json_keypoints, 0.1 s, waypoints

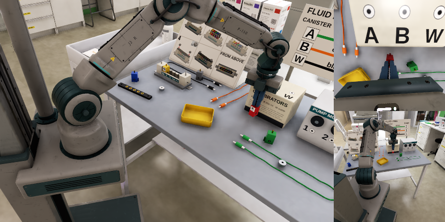R 678 16 101, 1 -1 -100, 62 -78 1, 4. Base. Camera 163 -617 637, 20 75 -62, 97 -23 4
{"arm": {"points": [677.2, 16.8, 221.1, 670.7, 25.3, 101.0, 685.4, 6.9, 101.2]}, "base": [0.0, 0.0, 0.000]}

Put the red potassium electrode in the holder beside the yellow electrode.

{"arm": {"points": [675.2, 20.4, 257.0, 669.6, 27.6, 136.9, 682.1, 12.0, 137.1]}, "base": [0.2, 0.0, 0.000]}
